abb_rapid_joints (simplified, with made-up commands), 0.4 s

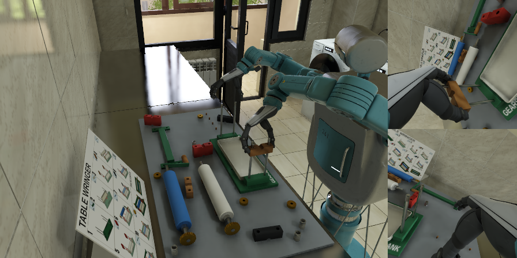R joints 113 96 -79 131 79 -69 54, 446 -372 181, 17 22 -96, 97 -20 12, 96, tips 15 -21 118, 21 115 119, 5 115 120. L joints 134 1 -104 99 85 -100 80, 477 34 175, -1 51 -86, -100 0 1, 78, tips 16 -3 125, 21 -96 126, 4 -96 125. Torso joints 238. Base. Camera 885 757 713, -21 -84 -50, -97 25 -2
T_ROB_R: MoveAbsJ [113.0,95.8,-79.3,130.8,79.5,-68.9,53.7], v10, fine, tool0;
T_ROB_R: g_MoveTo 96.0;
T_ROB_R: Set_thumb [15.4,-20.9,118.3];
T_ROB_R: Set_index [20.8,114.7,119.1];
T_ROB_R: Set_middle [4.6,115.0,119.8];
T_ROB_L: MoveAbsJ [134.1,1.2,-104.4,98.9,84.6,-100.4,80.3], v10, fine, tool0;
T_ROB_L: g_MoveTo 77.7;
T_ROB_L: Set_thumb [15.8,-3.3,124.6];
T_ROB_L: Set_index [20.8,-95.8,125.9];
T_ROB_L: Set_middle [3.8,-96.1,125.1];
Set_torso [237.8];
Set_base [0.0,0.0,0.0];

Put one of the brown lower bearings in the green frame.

T_ROB_R: Set_thumb [15.6,-21.0,118.3];
T_ROB_R: Set_index [20.8,114.9,118.9];
T_ROB_R: Set_middle [4.6,114.9,119.8];
T_ROB_L: MoveAbsJ [128.1,-0.9,-110.4,101.8,79.6,-96.4,87.7], v200, fine, tool0;
T_ROB_L: g_MoveTo 62.9;
T_ROB_L: Set_thumb [16.8,-38.3,120.5];
T_ROB_L: Set_index [20.1,-72.6,126.4];
T_ROB_L: Set_middle [3.4,-83.4,125.2];
